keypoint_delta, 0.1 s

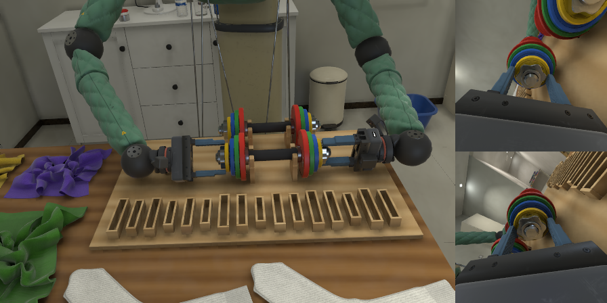R -55 537 819, 100 0 -2, -2 74 -68, 64. L 204 538 815, -100 0 2, 1 96 29, 64. Camera 613, -4 54 84, 100 7 0

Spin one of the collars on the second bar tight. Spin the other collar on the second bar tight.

R500501500501533523500466478 L501501500501477535500520463
